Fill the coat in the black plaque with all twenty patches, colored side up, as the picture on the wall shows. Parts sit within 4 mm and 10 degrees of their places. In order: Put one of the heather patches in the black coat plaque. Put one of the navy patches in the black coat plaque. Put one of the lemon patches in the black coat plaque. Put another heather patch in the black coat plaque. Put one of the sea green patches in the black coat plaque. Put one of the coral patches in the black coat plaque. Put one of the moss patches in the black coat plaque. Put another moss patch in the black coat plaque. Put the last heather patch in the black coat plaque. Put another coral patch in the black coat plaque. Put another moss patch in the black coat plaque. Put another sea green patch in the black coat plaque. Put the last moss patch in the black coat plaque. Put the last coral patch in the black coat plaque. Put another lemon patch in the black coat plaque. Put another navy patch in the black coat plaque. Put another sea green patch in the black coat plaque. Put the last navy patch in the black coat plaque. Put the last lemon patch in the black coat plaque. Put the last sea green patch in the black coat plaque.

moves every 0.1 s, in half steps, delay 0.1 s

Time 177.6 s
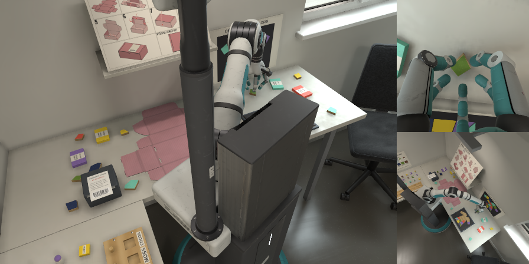C543 R558711560500600499405500531048t500468647i531490646m519526646r481526647l469490647e531605472

hold
hold
hold
hold
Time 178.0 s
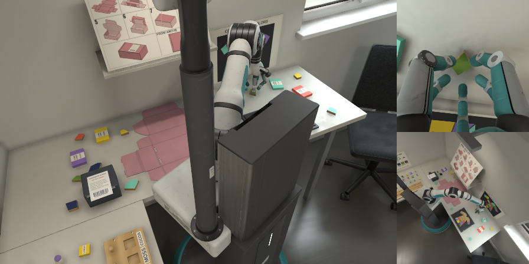C543 R558712560500600499405500531048t500468647i531490646m519526646r481526647l469490647e531605472

hold
R501496496
R503496497
hold
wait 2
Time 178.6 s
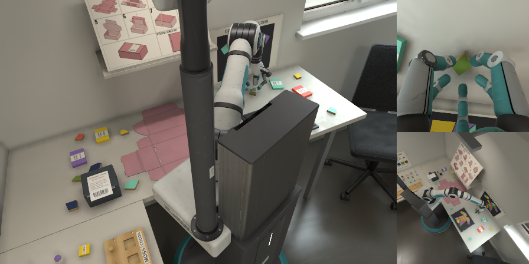C543 R558711560500600499405500531048t500468647i531490646m519526646r481526647l469490647e532605472

R499514497
R499528497
R499530497
R499520497
